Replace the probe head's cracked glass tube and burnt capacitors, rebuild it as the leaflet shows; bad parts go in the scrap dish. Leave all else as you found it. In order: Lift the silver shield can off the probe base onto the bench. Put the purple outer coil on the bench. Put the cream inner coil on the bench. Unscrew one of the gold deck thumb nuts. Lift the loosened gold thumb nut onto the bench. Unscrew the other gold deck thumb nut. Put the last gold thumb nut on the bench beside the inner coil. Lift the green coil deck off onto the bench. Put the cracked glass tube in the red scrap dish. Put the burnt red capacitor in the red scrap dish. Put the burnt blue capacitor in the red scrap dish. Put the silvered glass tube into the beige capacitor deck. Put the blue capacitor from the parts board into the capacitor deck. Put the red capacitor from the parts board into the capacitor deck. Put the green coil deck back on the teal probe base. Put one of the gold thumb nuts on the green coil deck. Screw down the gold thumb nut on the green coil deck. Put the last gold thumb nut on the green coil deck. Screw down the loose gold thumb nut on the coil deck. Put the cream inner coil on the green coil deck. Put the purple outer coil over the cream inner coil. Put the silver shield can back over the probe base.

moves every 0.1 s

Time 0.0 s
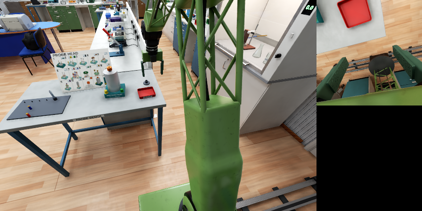C543 R494610437500600500597500522104e522482345

hold
R496499504
R489498510
R479496520
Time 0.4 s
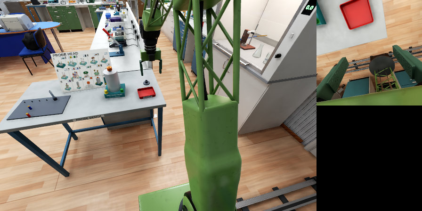C543 R491609440500600500597500523104e520483347

R469493530
R464493535
R462493536
R463492536
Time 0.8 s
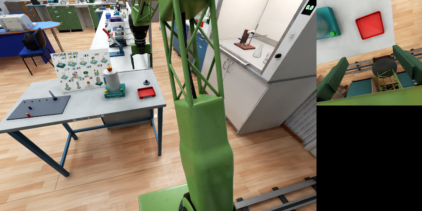C543 R477606454500600500597500522104e512490357

R463493536
R464493535
R465493533
R471494527
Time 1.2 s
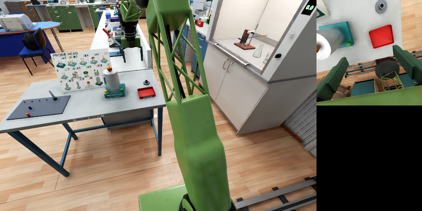C543 R459602471500600500597500523104e503500369

R480497521
R487497513
R492498508
R496499503
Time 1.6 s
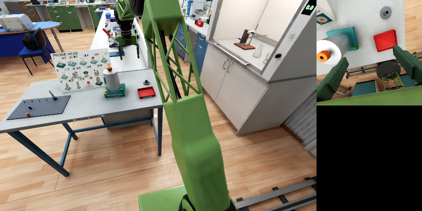C543 R454601476500600500597500522104e499505374

R499500501
hold
R500500500
hold
B500504500
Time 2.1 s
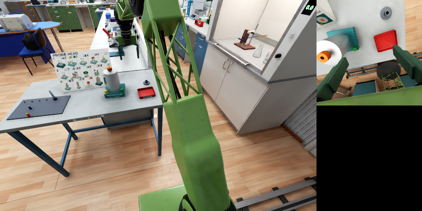C543 R454601476500600500597500522104e498505374

B500515500
B500530501
B500542502
B500550502
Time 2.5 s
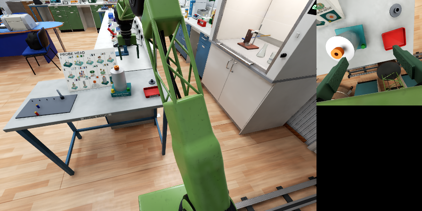C543 R454601476500600500597500523104e501505375

B500553501
B500552501
B500546502
B500537501
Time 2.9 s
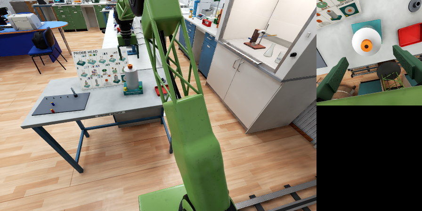C543 R454601476500600500597500523104e501505375

B500523501
B500509500
hold
hold
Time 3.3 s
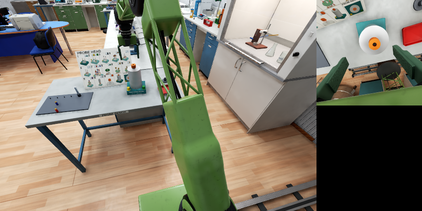C543 R454601476500600500597500522104e498505374

hold
hold
hold
R502507501
R503516502
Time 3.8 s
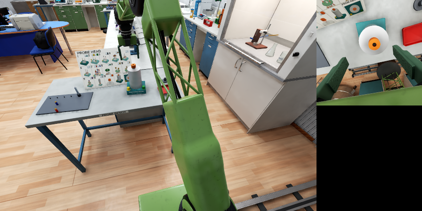C543 R454602476500600500597500523104e499505375

R506527504
R507534505
R507532505
R505526503
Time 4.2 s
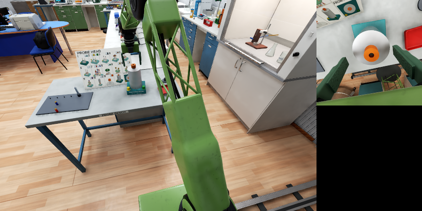C543 R457615478500600500597500523104e499509379

R503520501
R501518501
R501516500
R500514500
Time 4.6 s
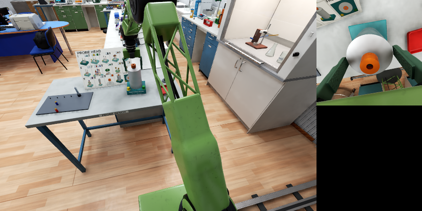C543 R458624478500600500597500522104e498512382

R500510500
R500506500
R500503500
R500501500
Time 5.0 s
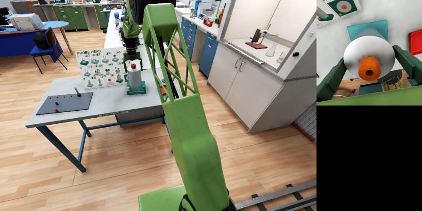C543 R458627478500600500597500522104e497513383

R500500500500500500488
hold
hold
hold
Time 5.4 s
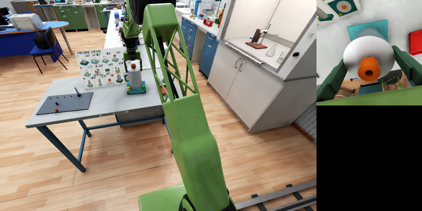C543 R458627478500600500597500522097e497512383

hold
R500500500500500500495
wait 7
R500491500
R500482500
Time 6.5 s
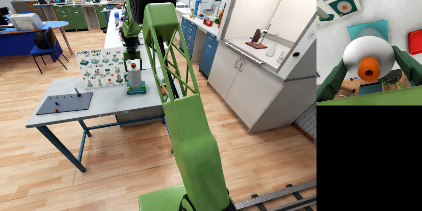C543 R458625478500600500597500523097e498512382

R500472499
R500467500
R500465500
R500467500
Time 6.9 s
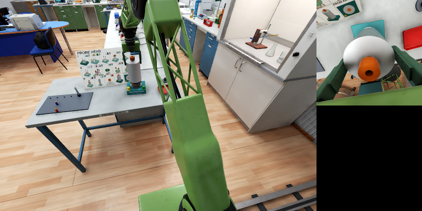C543 R458611478500600500597500522097e499508378

R500467500
R500466500
R500466500
R500467500
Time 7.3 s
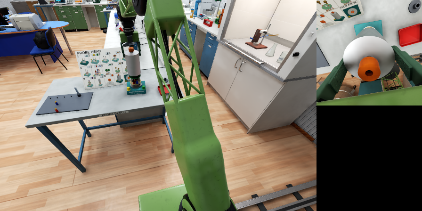C543 R458596478500600500597500522097e501505375

R500467500
R501467501
R505475506
R510486512
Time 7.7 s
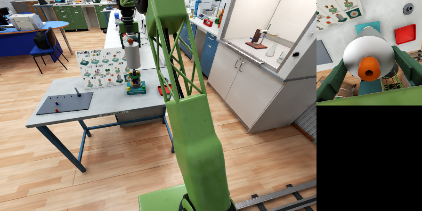C543 R459584480500600500597500522097e502503374

R518501523
R524512530
R523517527
R518516520
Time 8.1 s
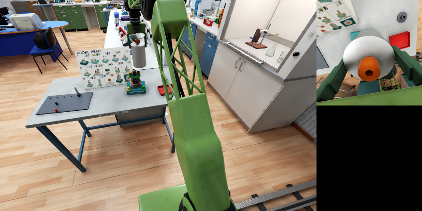C543 R468589491500600500597500522097e505509382

R513516515
R513520516
R515528518
R519536522
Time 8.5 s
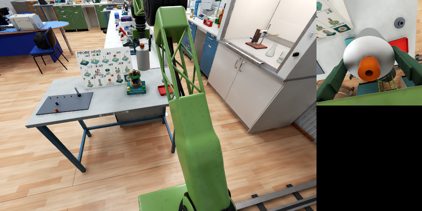C543 R475600499500600500597500523097e508515389

R521541525
R521541524
R520540524
R519539522
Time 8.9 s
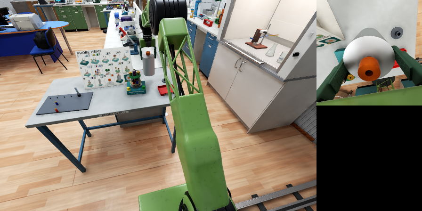C543 R484618510500600500597500523097e511526400

R514535517
R510528511
R506523506
R502519502
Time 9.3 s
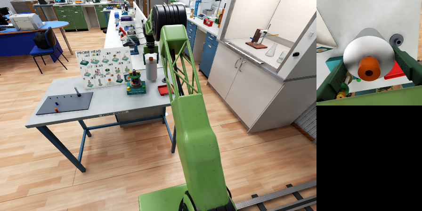C543 R488631514500600500597500522097e513533406

R500513500
R500507500
R500502500
R500500500
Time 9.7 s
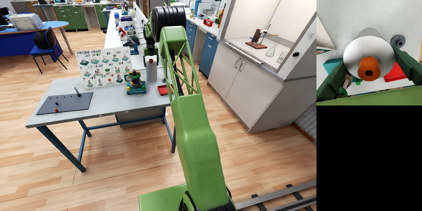C543 R488634515500600500597500522097e513535407

hold
hold
R500503500
R500507500
R500508500
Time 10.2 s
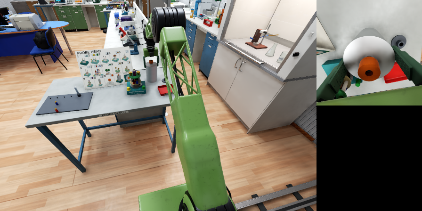C543 R488637515500600500597500522097e513535408

R500505500
hold
R500501500500500500510
hold
hold
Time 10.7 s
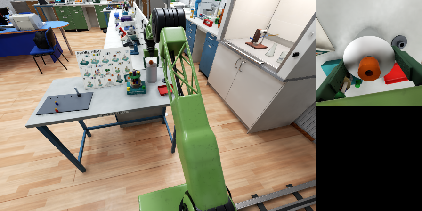C543 R488637515500600500597500523097e513536408

hold
hold
hold
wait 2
R500490500
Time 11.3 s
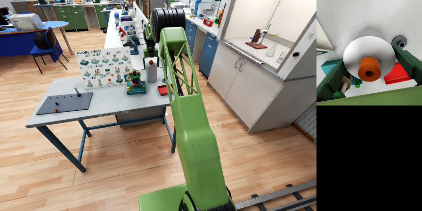C543 R488637515500600500597500523104e513536408

R500478500
R500464499
R497457497500497500500
R489464487500488500500
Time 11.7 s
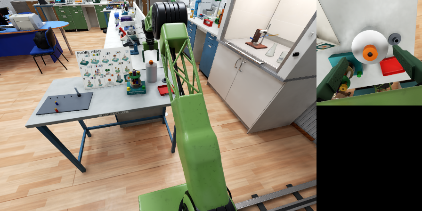C543 R487621513500600500596500527104e513531405

R480478477500478500500
R473492468500470500500
R469501463500466500460
R467505460500464500460
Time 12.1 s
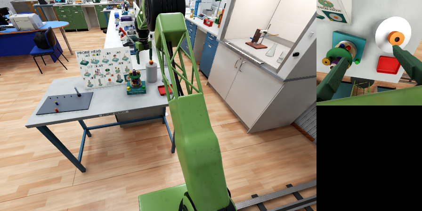C543 R475619499500600501574500568101e508521395

R467505461500463500460
R469506463499465500460
R471507466499468500460
R478507474500475500470
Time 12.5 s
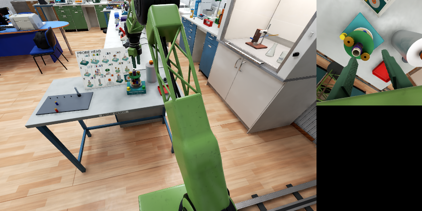C543 R461622483500600500531500595047e501513385

R485505481500482500500
R491504489500489500500
R494503494500494500500
hold
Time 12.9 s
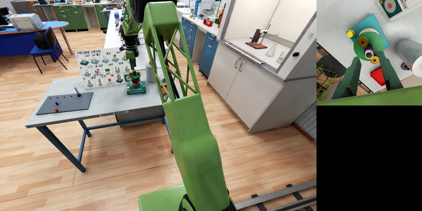C543 R458623479500600501516499599038e498511381

hold
hold
hold
R500505500
R500511500
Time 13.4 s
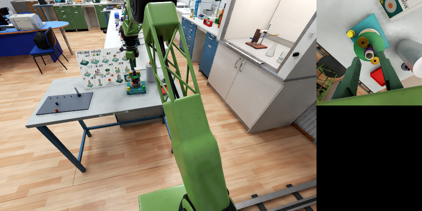C543 R458625478500600500516500599038e498511382

R499515500
R500516500
R500515500500499500500
R500512500
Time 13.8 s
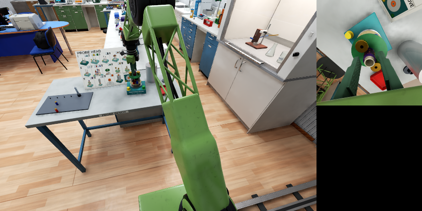C543 R458631478500600500515500599038e497514384

R500508500500500500500
R500505500
hold
hold
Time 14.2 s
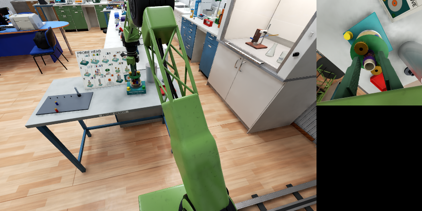C543 R458633478500600500515500599038e497515384

R500500500500500500482
hold
hold
hold
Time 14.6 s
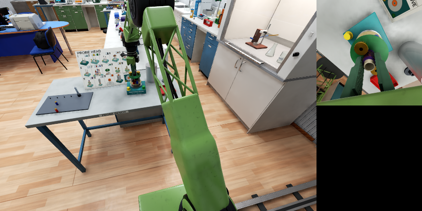C543 R458633478500600500515500599024e497515385

hold
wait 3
R500491500
R500481500
R500473500
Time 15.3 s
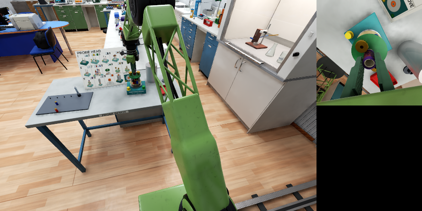C543 R458630478500600500515500599024e497513383

R500470500
R500468500
R501470498
R504485492
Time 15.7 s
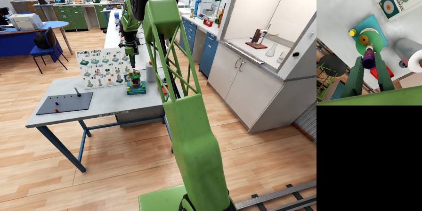C543 R458617478500600500515500599024e499509379

R508502486
R513519478
R516532472
R516540471
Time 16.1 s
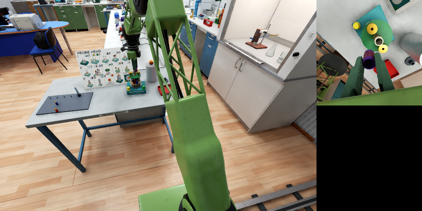C543 R462620471500600500515500599024e502504375

R515542472
R515542472
R515541473
R514542474
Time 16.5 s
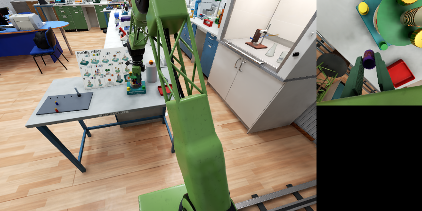C543 R470642457500600500515500599024e503504374

R513541476
R510536482
R506530488
R503524494
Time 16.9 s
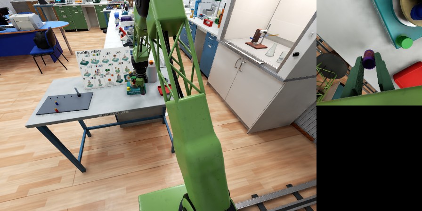C543 R474658448500600500515500599024e502507378

R502520497
R501514499
R500509500
hold
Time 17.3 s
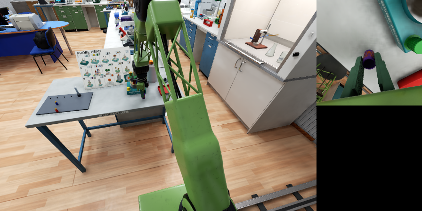C543 R475664448500600500515500599024e501510381

hold
hold
hold
R500504500
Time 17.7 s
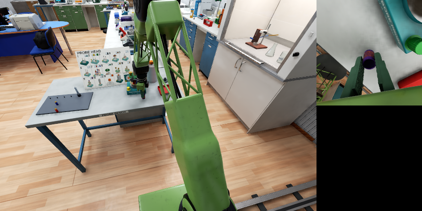C543 R475665448500600500515500599024e501510381

R500508499
R500509500
R500505500
R500502500
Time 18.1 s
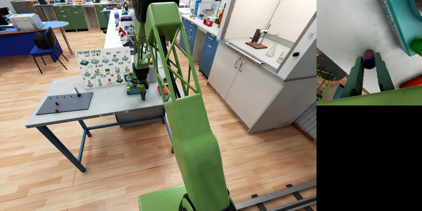C543 R475668448500600500515500599024e500512383

R500501500500500500514
hold
hold
hold
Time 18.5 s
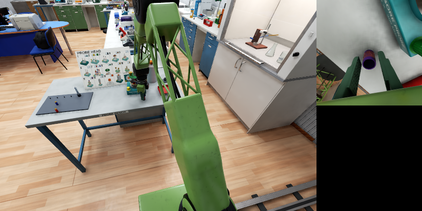C543 R475668448500600500515500599038e500512383

hold
hold
R500491500
R500479500
R500464500
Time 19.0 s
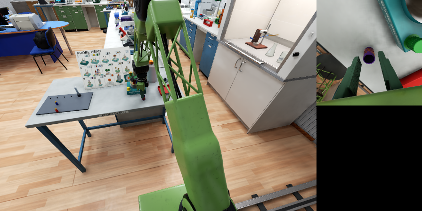C543 R475661448500600500515500599038e501510381

R500455500
R500450499
R500449500
R500449501
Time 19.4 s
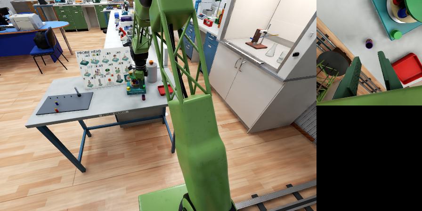C543 R475639448500600500515500599038e505499369

R498451503
R493462512
R486474525
R480488537
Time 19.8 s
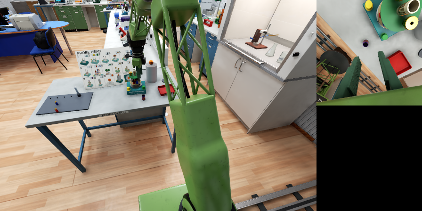C543 R470624455500600500515500599038e507496365

R477496542500499500494
R476501544
R478501540
R483500531
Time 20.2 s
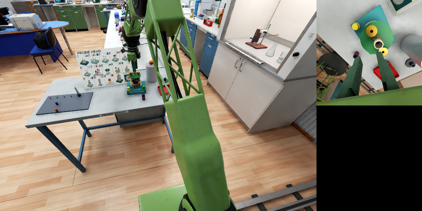C543 R461623473500600500515500599032e501506377

R488500521
R493500513
R496501508
hold
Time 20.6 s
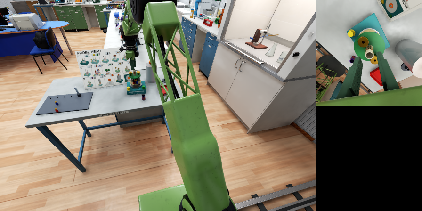C543 R458623478500600500515500599032e498511381

hold
hold
hold
R500506500
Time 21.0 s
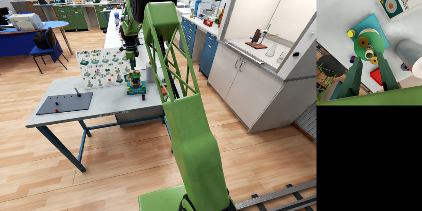C543 R458624478500600500515500599032e498511382

R500512500
R500516500
R500515500
R500512500
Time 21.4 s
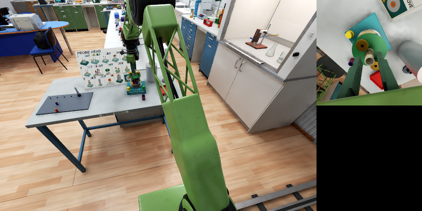C543 R458629478500600500515500599032e497513383

R500508500
R500503500
hold
R500500500500500500483
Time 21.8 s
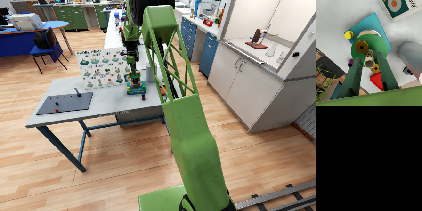C543 R458631478500600500515500599032e497514384

hold
hold
hold
hold
hold
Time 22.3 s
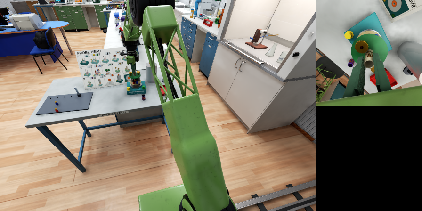C543 R458631478500600500515500599018e497514384

R500491500
R500481500
R500473500
R499470500
